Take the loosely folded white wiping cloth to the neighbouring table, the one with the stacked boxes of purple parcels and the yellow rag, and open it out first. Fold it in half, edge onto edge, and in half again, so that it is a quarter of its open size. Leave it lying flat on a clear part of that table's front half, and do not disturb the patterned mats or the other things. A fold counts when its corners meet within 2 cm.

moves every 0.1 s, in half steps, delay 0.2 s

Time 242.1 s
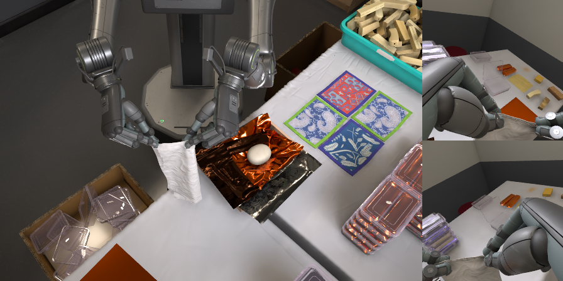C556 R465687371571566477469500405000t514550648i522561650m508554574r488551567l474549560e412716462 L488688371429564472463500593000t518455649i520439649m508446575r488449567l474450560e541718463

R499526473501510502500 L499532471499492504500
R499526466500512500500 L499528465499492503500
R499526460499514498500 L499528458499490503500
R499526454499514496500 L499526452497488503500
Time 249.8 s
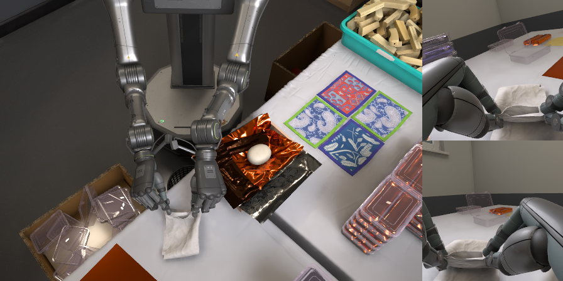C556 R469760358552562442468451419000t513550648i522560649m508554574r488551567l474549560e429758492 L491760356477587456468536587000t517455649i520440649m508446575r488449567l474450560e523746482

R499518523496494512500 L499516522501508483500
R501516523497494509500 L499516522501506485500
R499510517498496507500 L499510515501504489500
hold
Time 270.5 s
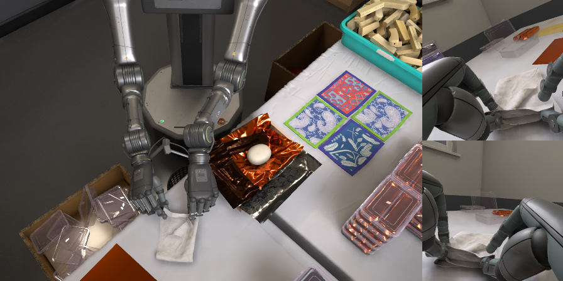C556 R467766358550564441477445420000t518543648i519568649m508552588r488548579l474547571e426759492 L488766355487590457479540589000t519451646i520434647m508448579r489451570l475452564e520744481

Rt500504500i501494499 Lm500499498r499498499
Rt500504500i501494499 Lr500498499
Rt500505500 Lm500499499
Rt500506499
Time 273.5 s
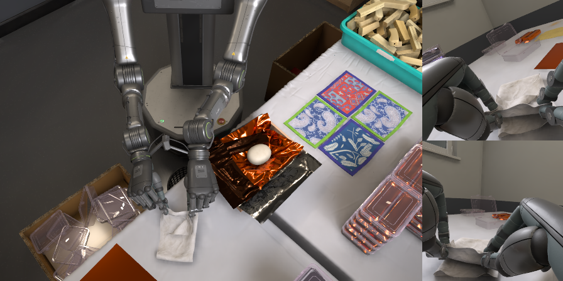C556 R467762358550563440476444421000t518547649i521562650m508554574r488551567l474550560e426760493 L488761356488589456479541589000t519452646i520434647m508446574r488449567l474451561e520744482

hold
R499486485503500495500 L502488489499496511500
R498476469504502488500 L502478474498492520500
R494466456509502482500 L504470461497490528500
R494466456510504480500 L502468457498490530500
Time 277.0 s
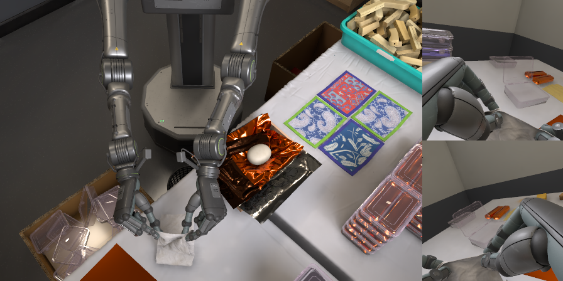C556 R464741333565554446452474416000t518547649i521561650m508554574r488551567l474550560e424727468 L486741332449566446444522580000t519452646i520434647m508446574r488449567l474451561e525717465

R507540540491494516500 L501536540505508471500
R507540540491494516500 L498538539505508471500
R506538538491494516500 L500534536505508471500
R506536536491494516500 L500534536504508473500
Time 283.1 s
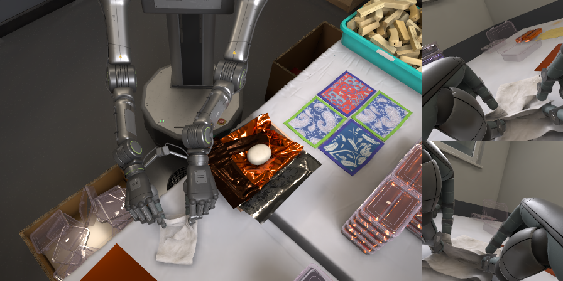C556 R466765349548565441498434425000t518542648i519568649m508552585r488549574l474547568e422751483 L487762353486590458476538589012t518465648i518422649m507448582r488452575l474453568e520740478

Rm499500501r500500502l500500502
Rr500500502l500500501 Lm500500503l501500501
Rr500500502 Lm500500503
Ll500501501
Rr500499502 Ll500501501
R496494506 L501496508
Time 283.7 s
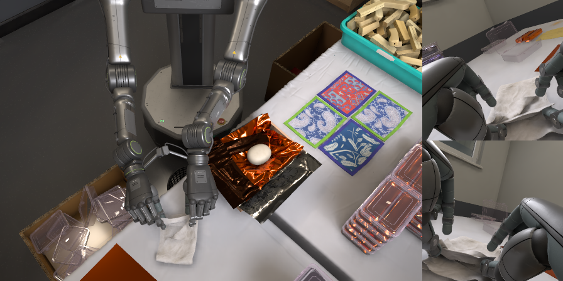C556 R466765349548565441498434425006t518539648i519572649m507552588r488548578l475547571e422750483 L487762352486590458476538589018t518469648i518419649m507448588r488452579l474453570e520739478

R489494510 L504494518501498502500
R479492513 L507492527501496504500
R475492519500498500500 L509490533502494506500
R472488522 L514482535501492508500
R473484526498496501500 L519470538501490510500
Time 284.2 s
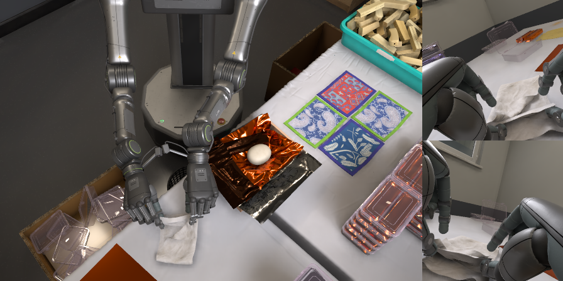C556 R464764350548565441498434425006t518539648i519572649m507552588r488548579l475547571e421751483 L487761354485590458475538589018t518469648i518419649m507448588r488452579l474454571e520741479

R475482527498496501500 L528460539499488511500
R482478527498496501500 L536450538500486513500
R489476525499494503500 L544444538499484515500
R496476520499494503500 L552438535497482516500
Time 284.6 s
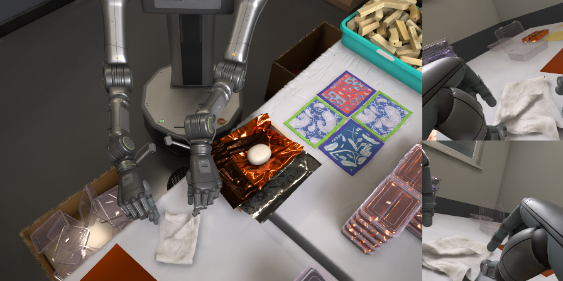C556 R459762353549565441499433425006t518539648i519572649m507552588r488548579l475547571e416755487 L490756361482589457468536587018t518469648i518419649m507448588r488452579l474454571e521747484

R503474516499494503500 L558438533498480518500
R507474515499494503500 L560436533496480518500
R509474514499494504500 L560436533496478520500
R509474514499494504500 L560436535494478521500
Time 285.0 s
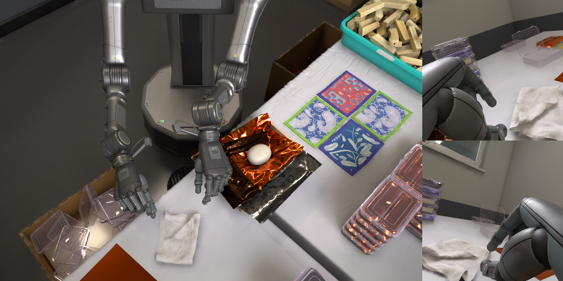C556 R458759356549565442502433426006t518539648i519572649m507552588r488548579l475547571e414756488 L497748365479587454457534584018t518469648i518419649m507448588r488452579l474454571e523750486

R509474514501492504500 L562436534494478521500
R509474514501492504500 L561436532494480521500
R508474512501492504500 L561436532492480520500
R506474513499494504500 L560436533492480520500
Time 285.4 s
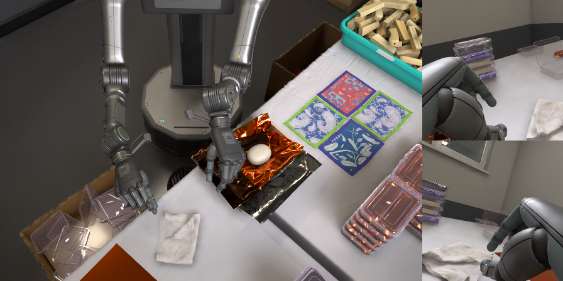C556 R460755358550566444507433426006t518539648i519572649m507552588r488548579l475547571e414756488 L507737371475582448442530576018t518469648i518419649m507448588r488452579l474454571e528752486

R506474513499494504500 L560436533492480520500
R507474515499494504500 L558436533492480520500
R506478513 L549448528492484515500
L532466519495490510500
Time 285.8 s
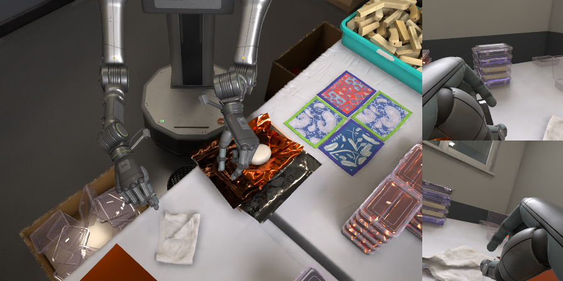C556 R461752360550567446510433426006t518539648i519572649m507552588r488548579l475547571e413756488 L516728375472577442433527569018t518469648i518419649m507448588r488452579l474454571e532753486

hold
hold
hold
R501496502
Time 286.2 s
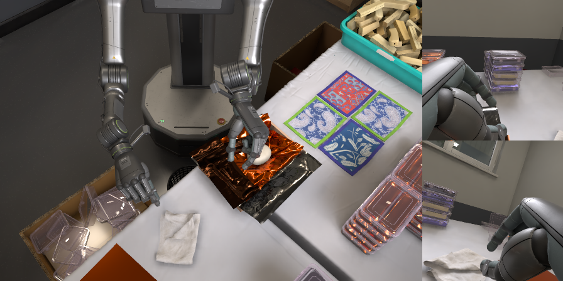C556 R461750361550568447513433426006t518539648i519572649m507552588r488548579l475547571e413755487 L522721379471573438426524563018t518469648i518419649m507448588r488452579l474454571e536752485

hold
hold
hold
R500498500
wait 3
Ri500501500
Rt517506500i499513502m500499505r500500501
Rt545526490i500548498m499511536r500498517l500499507
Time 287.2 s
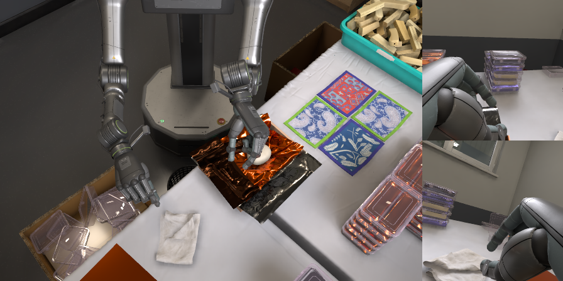C556 R461750361551568447513433426006t518539648i519573649m507552588r488548579l475547571e413755487 L522721378471573438426524563018t518469648i518419649m507448588r488452579l474454571e536752485

Rt557546473i503577483m497561561r496528555l496509536
Rt542561455i512578467m498614537r491589557l485550552
Rt506562448i507548471m499612499r491624515l476592527
Rt490541464i509519484l478584497
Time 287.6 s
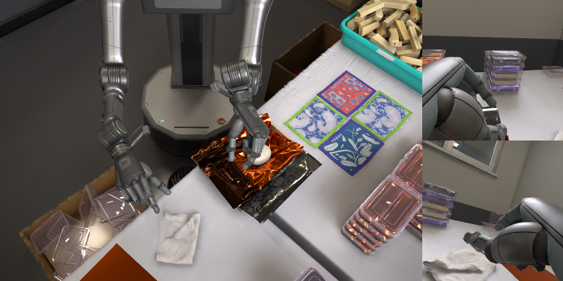C556 R461750361551568447513433426021t572571632i520635643m505584643r486556620l476549595e413755487 L522721378471573438426524563018t518469648i518419649m507448588r488452579l474454571e536752485

Rt491517485i505507494m501522484r500532484l493545483
Rt497500501i500491510m500500499r501502498l500515488
Rt498483513i490456529m499456521r502469519l503497502
Rt486467516i488416533m500397507r504419513l508454517
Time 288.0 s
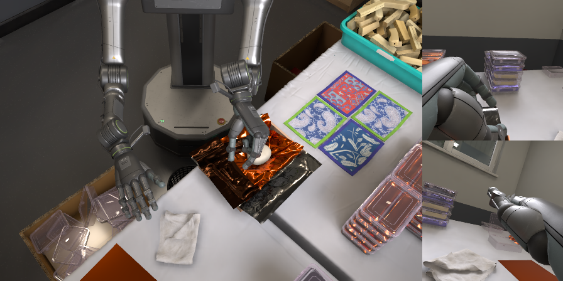C556 R461750361551568447513433426034t571621589i531669618m505677627r479665623l451639608e413755487 L522721378471573438426524563018t518469648i518419649m507448588r488452579l474454571e536752485

Rt472452509i494408518m502388465r507391473l517412496
Rt463450495i500432501m503426444r507418441l518417462
Rt472465492i502467495r504466447l506454449
Rt483480495m501496486l506490468
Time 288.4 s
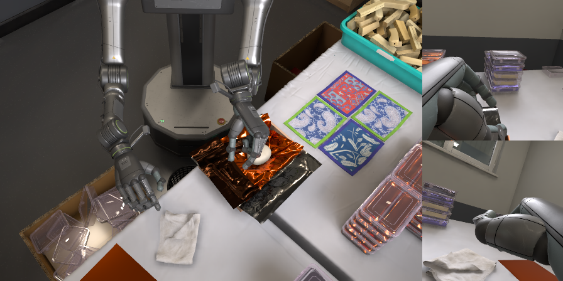C556 R461750361550568447513433426000t544574603i520568651m506556607r487552606l467556605e413755487 L522721378471573438426524563018t518469648i518419649m507448588r488452579l474454571e536752485

Rt491495495m501499493r500499492l505500493
R502498499t497499497i500497499r500500495l502500497
R506512481500502500500t498499498
R514526461502504499500t498499498l500501497
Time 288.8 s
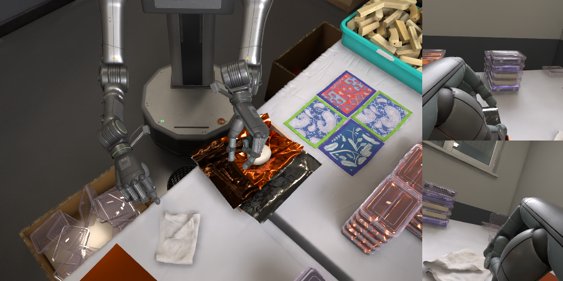C556 R461750361551568447513433426000t527554598i521559649m507552590r488547581l473545574e413755487 L522721378471573438426524563018t518469648i518419649m507448588r488452579l474454571e536752485

R518540447504506499500
R520546447504508501500
R518546452505510503500
R516544459505510503500
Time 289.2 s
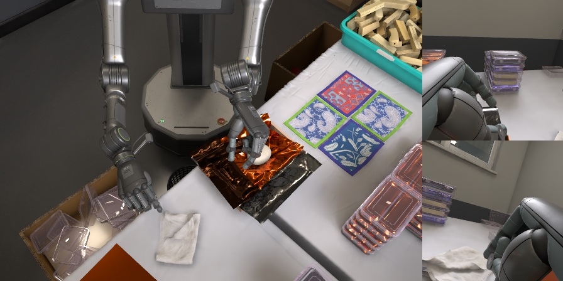C556 R463754354550569447511434425000t525553596i520557648m508552589r488548579l474546571e415752484 L522721378471573438426524563018t518469648i518419649m507448588r488452579l474454571e536752485

R514540466505508503500
R510534473503508501500
R507530483503506501500
R503528491503506501500
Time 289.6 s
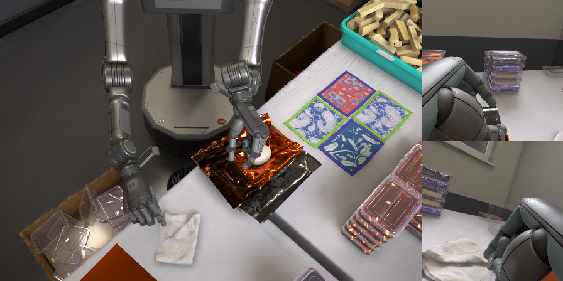C556 R466762347547571447508437423000t525553595i520557648m508552589r488548579l474546571e419745479 L522721378471573438426524563018t518469648i518419649m507448588r488452579l474454571e536752485

R503524495
R503522497503504501500
R502514499
hold
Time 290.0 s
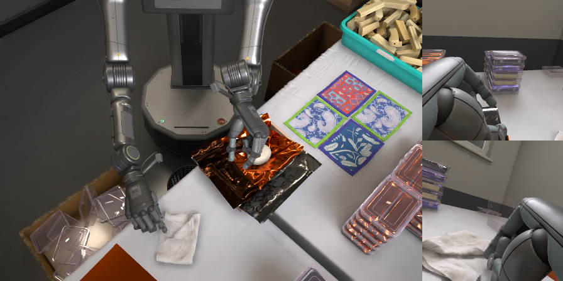C556 R466767345545571446506438422000t525553595i520557648m508552589r488548579l474546571e422742476 L522721378471573438426524563018t518469648i518419649m507448588r488452579l474454571e536752485

hold
hold
hold
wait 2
R501494508
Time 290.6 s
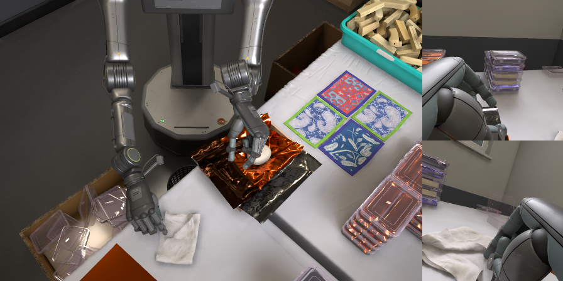C556 R466769344544572447506438421000t525553595i520557648m508552589r488548579l474546571e423741475 L522721378471573438426524563018t518469648i518419649m507448588r488452579l474454571e536752485

hold
R501494508
hold
hold
hold
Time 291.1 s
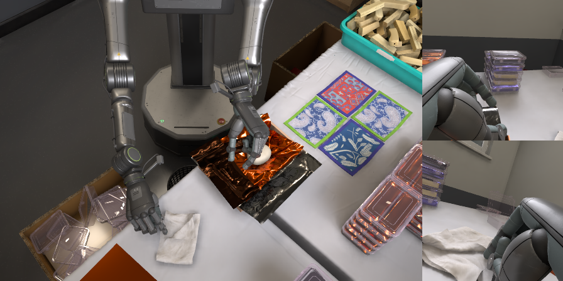C556 R466769344544572447506438421000t525553595i520557648m508552589r488548579l474546571e423741476 L522721378471573438426524563018t518469648i518419649m507448588r488452579l474454571e536752485

R499494498500502500500
R499494492498504501500
R496494489498506501500
R494494489498506501500
R492496490500506500500
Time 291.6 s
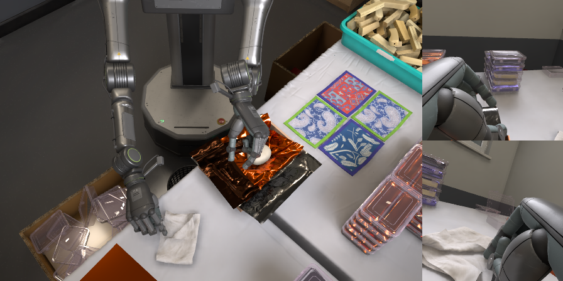C556 R466769343543572446505438422000t525553595i520557648m508552589r488548579l474546571e423739474 L522721378471573438426524563018t518469648i518419649m507448588r488452579l474454571e536752485

R491496492500506500500
R494494496
hold
hold
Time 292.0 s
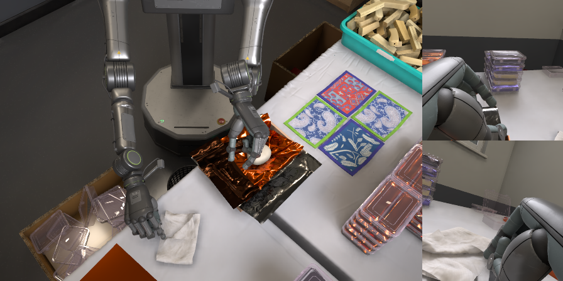C556 R465769340542572444502438422000t525553595i520557648m508552589r488548579l474546571e424736473 L522721378471573438426524563018t518469648i518419649m507448588r488452579l474454571e536752485

hold
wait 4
R499492511
hold
hold
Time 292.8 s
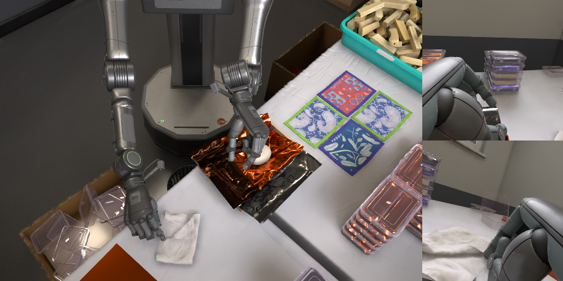C556 R465769340542572444502438422000t525553595i520557648m508552589r488548579l474546571e424735472 L522721378471573438426524563018t518469648i518419649m507448588r488452579l474454571e536752485

hold
hold
hold
R503494509500498500500
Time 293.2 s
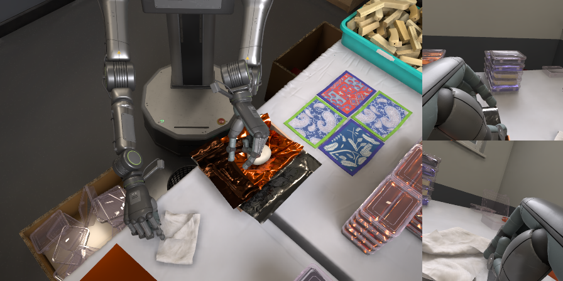C556 R465769340542572444502438422000t525553595i520557648m508552589r488548579l474546571e424736472 L522721378471573438426524563018t518469648i518419649m507448588r488452579l474454571e536752485

R504494513500496500500
R506494519499494498500
R505496521499494498500
R505496521
R504496518500496500500
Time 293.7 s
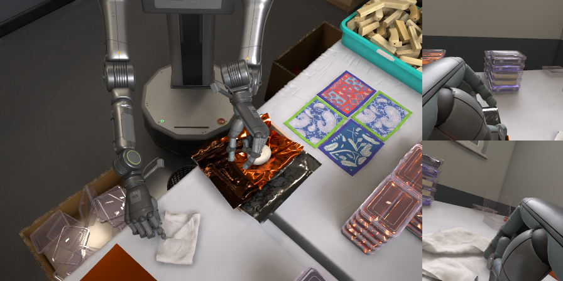C556 R465769341543572445503438422000t525553595i520557648m508552589r488548579l474546571e424737473 L522721378471573438426524563018t518469648i518419649m507448588r488452579l474454571e536752485

R504496513501498502500
hold
R502496506
R500496506
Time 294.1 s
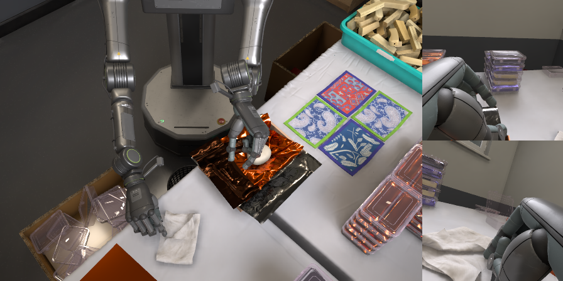C556 R466769343544572446505438422000t525553595i520557648m508552589r488548579l474546571e423739474 L522721378471573438426524563018t518469648i518419649m507448588r488452579l474454571e536752485

hold
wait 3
R500496506
hold
hold
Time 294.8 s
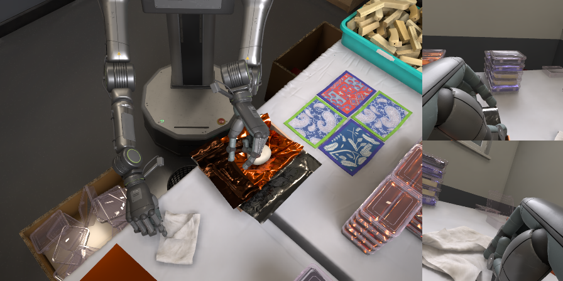C556 R466769343544572446505438422000t525553595i520557648m508552589r488548579l474546571e423739475 L522721378471573438426524563018t518469648i518419649m507448588r488452579l474454571e536752485

hold
R500496506
R500498506
hold
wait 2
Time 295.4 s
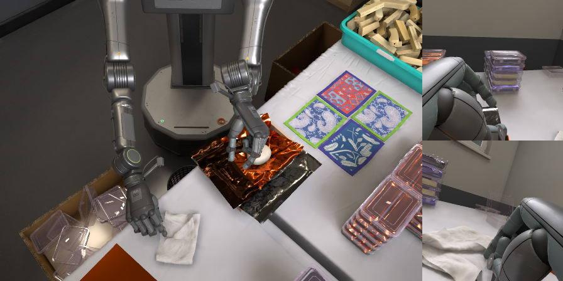C556 R466770343544572446505438422000t525553595i520557648m508552589r488548579l474546571e423739474 L522721378471573438426524563018t518469648i518419649m507448588r488452579l474454571e536752485

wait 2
R499496503
R497496499
R496496495
R496496493
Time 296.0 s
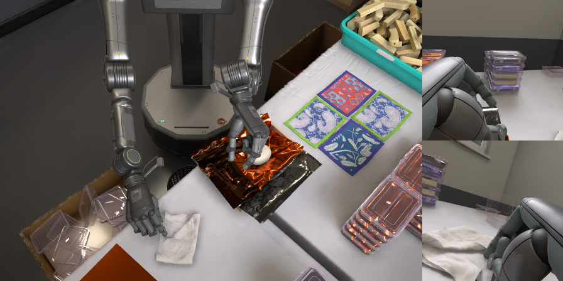C556 R466770343544572446505438422000t525553595i520557648m508552589r488548579l474546571e423739474 L522721379471573438426524563018t518469648i518419649m507448588r488452579l474454571e536752485

R493496492
R493496492
Ri499503501
R496496501499500503500
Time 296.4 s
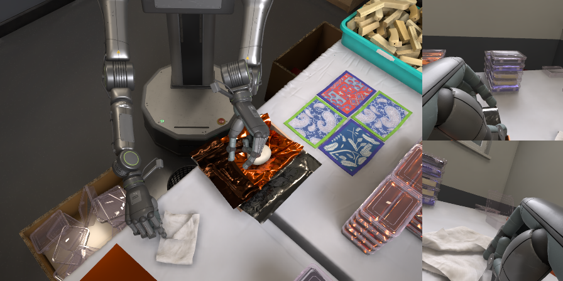C556 R466770341544572446505438422000t525553595i521555648m508552589r488548579l474546571e424735472 L522721379471573438426524563018t518469648i518419649m507448588r488452579l474454571e536752485

R497496505i499503501
Ri499503501
hold
hold
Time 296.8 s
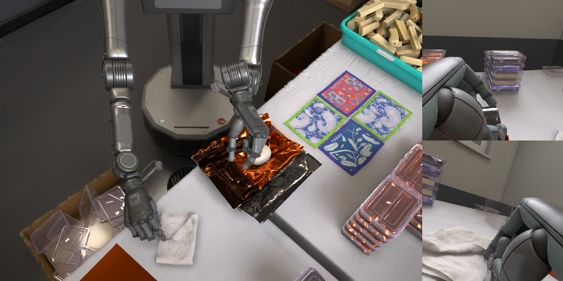C556 R465770340544572446506438422000t525553595i521556648m508552589r488548579l474546571e424732470 L522721379471573438426524563018t518469648i518419649m507448588r488452579l474454571e536752485

Ri499503501
R497496505
R496494501
R495494497
R494494494
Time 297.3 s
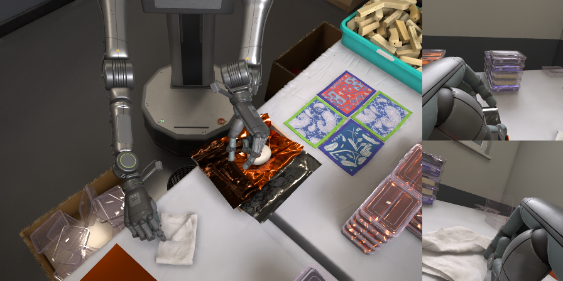C556 R465770339544572446506438422000t525553595i520557648m508552589r488548579l474546571e424731469 L522721379471573438426524563018t518469648i518419649m507448588r488452579l474454571e536752485

R494494496
hold
R497494505i500501500
hold
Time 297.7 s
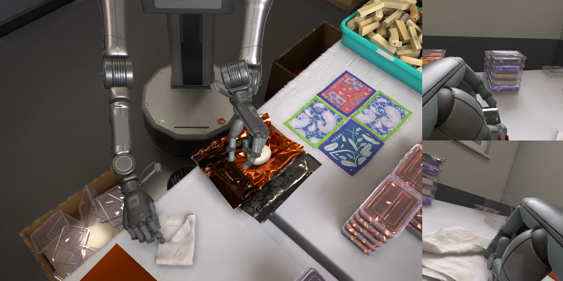C556 R464770337544572446506438422000t525553595i520558649m508552589r488548579l474546571e425724466 L522721378471573438426524563018t518469648i518419649m507448588r488452579l474454571e536752485

hold
Ri500498499
Ri500498500
hold
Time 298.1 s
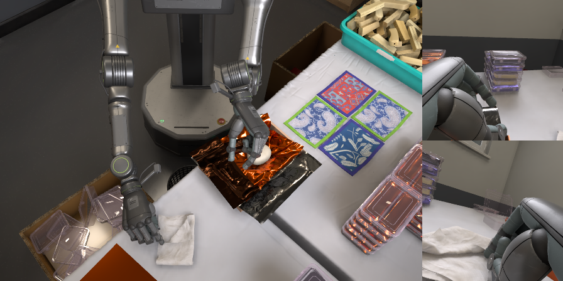C556 R464770337543572446506438422000t525553595i520559649m508552589r488548579l474546571e426723465 L522721378471573438426524563018t518469648i518419649m507448588r488452579l474454571e536752485

Ri500498500
R499490511
R496486512i500500499
R494480515
R493476517
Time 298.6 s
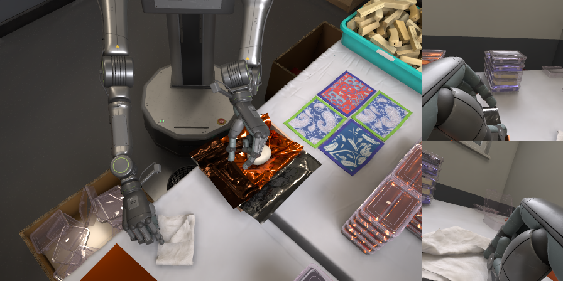C556 R464770337543572446506438422000t525553595i521557648m508552589r488548579l474546571e425723465 L522721378471573438426524563018t518469648i518419649m507448588r488452579l474454571e536752485

R494472519i500502501
R494470521
R496466525
R496464531
